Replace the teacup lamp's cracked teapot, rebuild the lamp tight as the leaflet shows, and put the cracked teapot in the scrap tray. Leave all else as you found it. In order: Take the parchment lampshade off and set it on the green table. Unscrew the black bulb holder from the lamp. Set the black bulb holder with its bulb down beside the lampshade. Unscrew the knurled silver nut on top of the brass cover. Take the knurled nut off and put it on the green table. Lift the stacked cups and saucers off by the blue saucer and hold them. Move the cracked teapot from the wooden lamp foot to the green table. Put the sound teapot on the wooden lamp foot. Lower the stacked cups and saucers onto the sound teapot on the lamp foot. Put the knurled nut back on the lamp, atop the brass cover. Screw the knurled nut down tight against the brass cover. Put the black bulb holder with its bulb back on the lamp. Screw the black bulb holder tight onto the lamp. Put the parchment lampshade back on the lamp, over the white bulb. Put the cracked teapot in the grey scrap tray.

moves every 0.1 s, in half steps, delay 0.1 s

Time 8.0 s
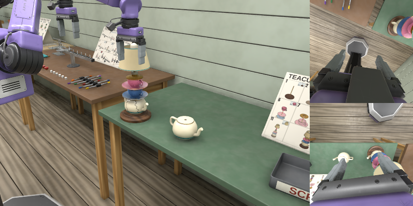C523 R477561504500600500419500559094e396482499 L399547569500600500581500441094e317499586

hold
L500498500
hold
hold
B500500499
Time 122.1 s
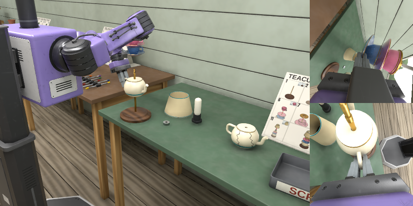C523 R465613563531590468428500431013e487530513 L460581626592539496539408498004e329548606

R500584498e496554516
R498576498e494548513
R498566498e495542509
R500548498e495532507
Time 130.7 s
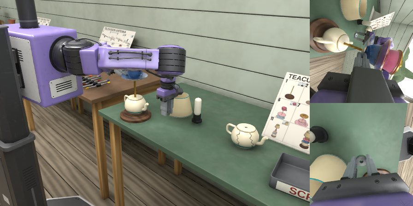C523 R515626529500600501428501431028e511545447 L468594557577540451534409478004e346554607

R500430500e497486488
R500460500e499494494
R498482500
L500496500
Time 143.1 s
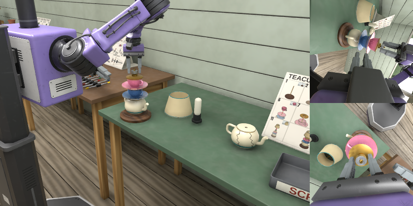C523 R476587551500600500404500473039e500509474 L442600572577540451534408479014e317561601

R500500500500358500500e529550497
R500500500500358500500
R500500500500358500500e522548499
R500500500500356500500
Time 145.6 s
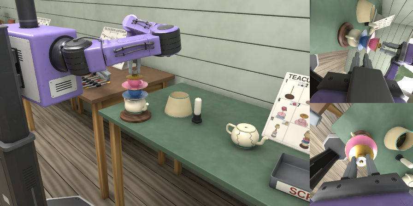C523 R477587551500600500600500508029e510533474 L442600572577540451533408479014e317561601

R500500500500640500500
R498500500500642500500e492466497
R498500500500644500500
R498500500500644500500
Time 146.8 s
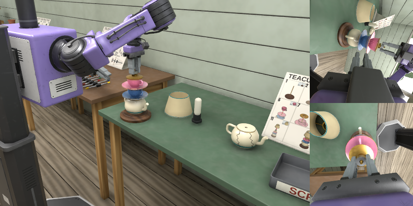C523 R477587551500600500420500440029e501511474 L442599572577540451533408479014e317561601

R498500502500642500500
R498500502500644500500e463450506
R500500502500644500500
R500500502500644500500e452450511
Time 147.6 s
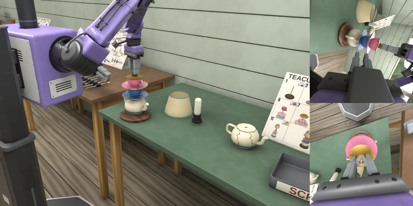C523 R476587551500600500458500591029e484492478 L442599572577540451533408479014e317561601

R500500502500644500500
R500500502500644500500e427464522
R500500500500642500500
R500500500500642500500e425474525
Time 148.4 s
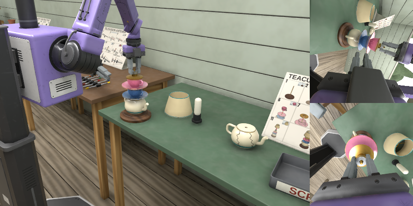C523 R476588551500600501593500536028e461482486 L442600572577540451533408479014e317561601

hold
hold
R500500500500500500511
hold
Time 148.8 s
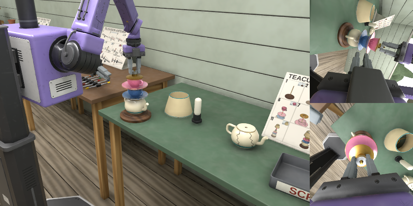C523 R476588551500600501594500534040e460482486 L442600572577540451533408479014e317561601

hold
hold
R500500500500472500500
R500500500500426500500
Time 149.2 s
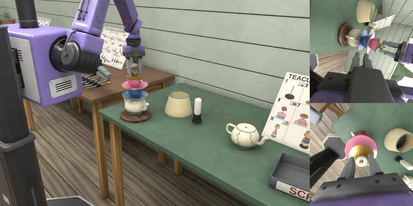C523 R476588551500600501593500538039e461482486 L442600572577540451533408479014e317561601

R500500500500384500500
R500500498500364500500
R500500498500358500500e578528473
R500498500500356498500
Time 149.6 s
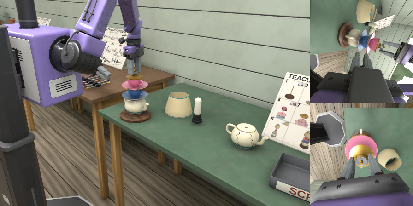C523 R476588551500600500539500592039e472485482 L442600572577540451533408479014e317561601

R500500500500356498500e579540475
R500500500500358500500
R500500500500358500500
R502500500500358500500e564552483
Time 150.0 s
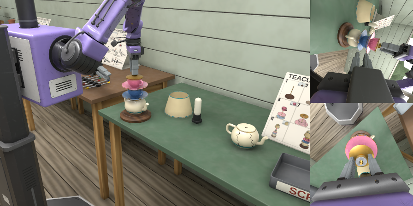C523 R476587551500600500443500582039e485493477 L442600572577540451533408479014e317561601

R500500500500358500500
R500500500500358500500e556558486
R502500500500358500500
R500500500500358500500e543554491
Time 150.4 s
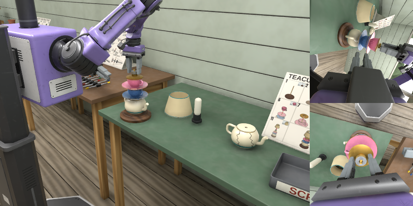C523 R476587551500600500402500517039e496503475 L442600572577540451534408479014e317561601

R500500500500358500500
R500500500500358498500e535552496
R500500500500358498500
R500500500500358500500e529550497
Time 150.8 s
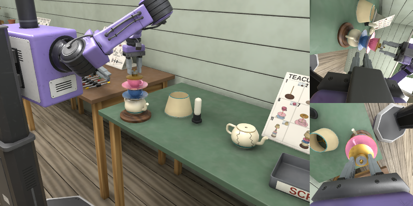C523 R476587551500600500425500434039e502512474 L442600572577540451533408479014e317561601

R500502500500356500500
R500502500500356500500e522548499
R500500500500356498500
R500500500500358500500e518546498
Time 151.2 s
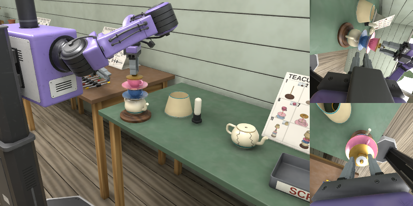C523 R477587551500600500505500400039e506520474 L442600572577540451534408479014e317561601

R500500500500358500500
R500500500500358500500
R500500500500358500500e512542501
R498500500500356500500
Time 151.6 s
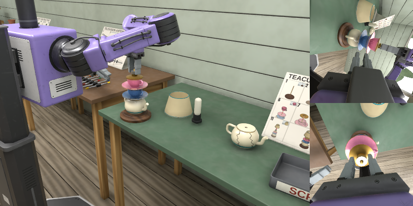C523 R477587551500600500581500441039e508527474 L442600572577540451534408479014e317561601

R500500500500356500500
R500500500500358500500e508538503
R500500500500384500500
R500500500500432500500
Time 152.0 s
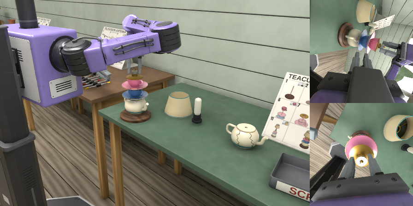C523 R476587551500600500597500523039e510534474 L442600572577540451533408479014e317561601

hold
hold
hold
R500500498500500500475
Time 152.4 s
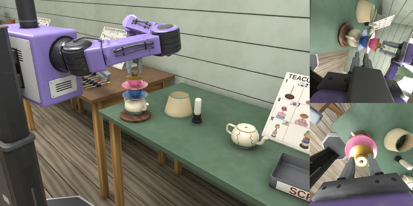C523 R476587551500600500594500534039e510535474 L442600572577540451533408479014e317561601

hold
R500500500
hold
R500500500500508500500
R500500500500550500500
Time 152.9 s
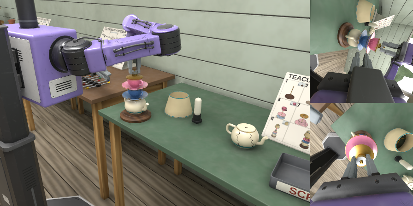C523 R476587551500600500594500533028e510535474 L442600572577540451533408479014e317561601

R500500500500598500500e496476498
R500500500500630500500
R500500500502640500500e493464495
R498502500502642500500
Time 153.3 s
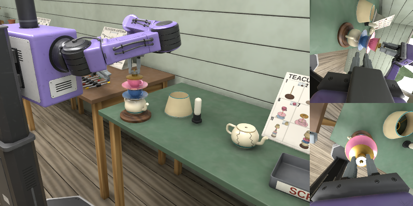C523 R477587551500600500594500465028e509530474 L442600572577540451533408479014e317561601

R498502500500644500500e490464497
R498502500500644500500
R498502500500644500500e488464499
R498502500500642500500
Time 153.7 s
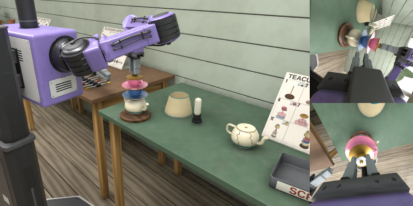C523 R477587551500600500531500405028e507522474 L442600572577540451534408479014e317561601

R498502500500642500500
R498502502500642500500e482458500
R498502502502644500500
R498502502502644500500
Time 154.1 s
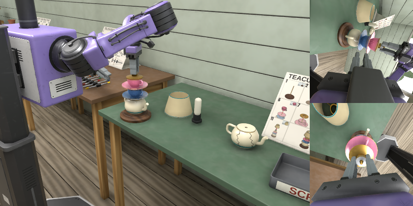C523 R477587551500600500455500411028e503515474 L442600572577540451533408479014e317561601

R498502502502644500500e473454503
R498502502500642500500
R498502502500642500500e467452506
R498502504500644500500
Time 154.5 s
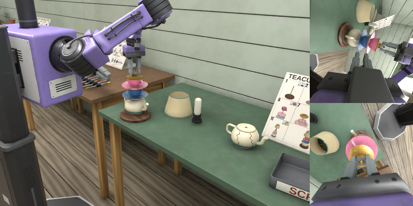C523 R477588551500600500400500491028e498506475 L442599572577540451533408479014e317561601

R500502504500644500500e457450509
R500502504502644500500
R500502502500642500500e448450512
R500502502500642500500
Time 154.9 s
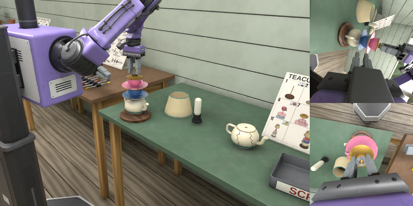C523 R476588551500600500423500564028e489496477 L442600572577540451533408479014e317561601

R500502502500644500500e437452519
R500502502500644500500
R500502502500644500500e429460522
R500502502500642500500
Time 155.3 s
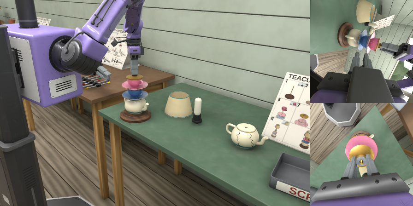C523 R476588551499600500503500600028e477488480 L442600572577540451533408479014e317561601

R500502500500642500500e422468527
R500502500498642500500
R500502500498634500500e426480528
R500500500498594500500
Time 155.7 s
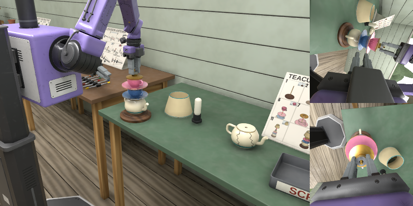C523 R476588551499600501579500561028e463483485 L442600572577540451533408479014e317561601

hold
hold
hold
hold
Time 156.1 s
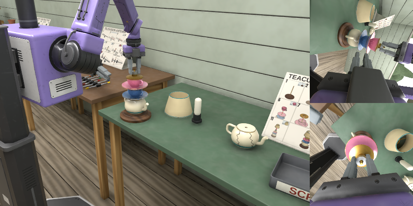C523 R476588551500600501594500534028e460482486 L442600572577540451534408479014e317561601

hold
hold
hold
R498500500
hold
hold
R498500500498500500511
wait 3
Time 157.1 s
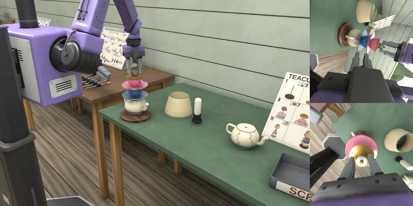C523 R476588551500600500594500534039e460482486 L442600572577540451533408479014e317561601

R500500498500474500500
R500500498500428500500e542508485
R500500500500386500500
R502500500500366500500e578524473
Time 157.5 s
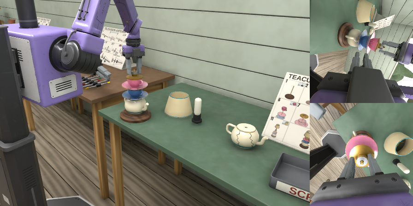C523 R476588551500600500575500566039e466483484 L442599572578539451533408479014e317561601

R502502500500360500500
R502500500502360500500e578536473
R500500500502360500500
R500500500500360500500e573544478
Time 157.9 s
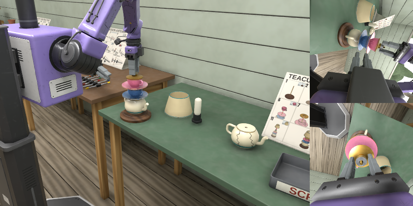C523 R476588551500600500508500600039e480489479 L442600572577540451534408479014e317561601

R500500500500360500500
R500500500500360500500e564552483
R500500500500360500500
R500500500500360500500e554554486
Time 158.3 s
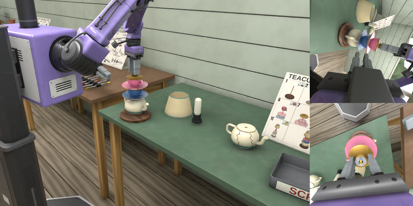C523 R476588551500600500428500570039e491498476 L442600572577540451534408479014e317561601

R500500500500360498500
R500500500500360498500e543554491
R500500500500360500500
R500500500500360500500
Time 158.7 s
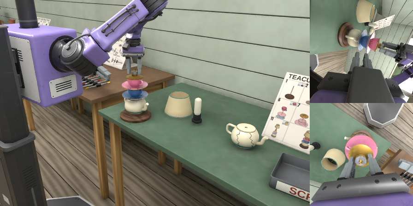C523 R476588551500600500401500489039e499508474 L442600572577540451533408479014e317561601

R502500500500360500500e531550496
R500500500500358500500
R500500500500358500500
R500502500500360500500e522546499
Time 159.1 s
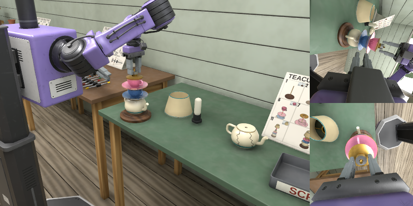C523 R476588551500600500446500416039e504516474 L442600572577540451533408479014e317561601

R500502500500360500500
R500500500500360498500
R500500500500360498500e516542500
R498500500500360500500
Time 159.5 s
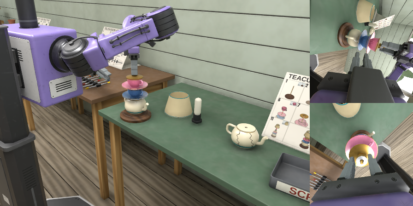C523 R476588551500600500541500409039e507523474 L442600572577540451533408479014e317561601

R500500500500360500500
R500500500500358500500e512542497
R500500500500358500500
R500500498500360500500
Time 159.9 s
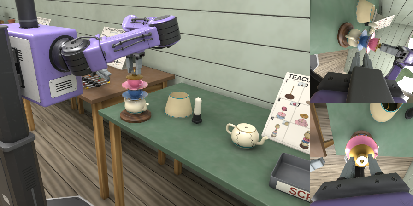C523 R476588551500600500596500474039e509531474 L442600572577540451533408479014e317561601

R500500500500360500500e508542501
R500500500500360500500
R500502500500372500500
R502500500500398500500
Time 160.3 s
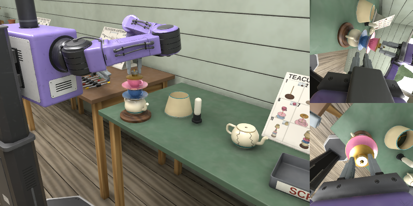C523 R476588551500600500588500548039e510538475 L442600572577540451533408479014e317561601

R500500500500420500500
R498500500500430500500e501532506
R498500500500442500500e503556506
R500500500500464500500
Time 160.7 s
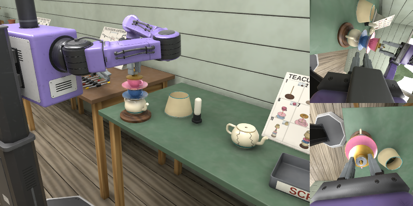C523 R476588551500600500552500585039e511544475 L442600572577540451533408479014e317561601

hold
hold
hold
R498500498500500500475
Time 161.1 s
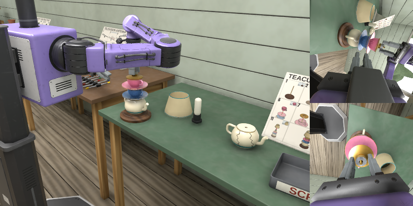C523 R476588551500600500543500590039e511546476 L442600572577540451533408479014e317561601

hold
hold
hold
R502500500500504500500
R502500500500540500500
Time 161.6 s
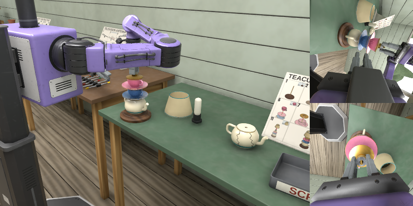C523 R476588551500600500542500591028e511546476 L442600572577540451533408479014e317561601

R502502500500586500500e500480496
R500502500500622500500
R500502500500636500500e498468498
R500502500500638500500
